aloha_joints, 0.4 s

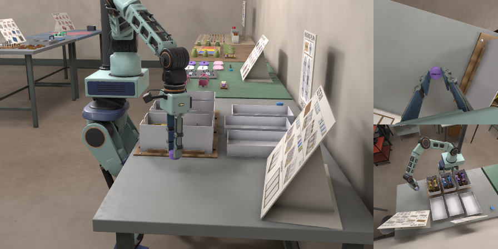R joints 83 58 34 74 -34 58 -74, 302 -541 67, 0 1 -100, -51 86 1, 35. Torso joints 376. Base. Camera 449 -1785 524, -8 95 -29, 100 9 0
[1.442, 1.011, 0.587, 1.298, -0.585, 1.010, -1.290, 0.25, 0.376, 0.000, 0.000, 0.000]

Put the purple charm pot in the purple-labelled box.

[1.442, 1.011, 0.587, 1.298, -0.585, 1.010, -1.291, 0.23, 0.376, 0.002, 0.007, 0.000]
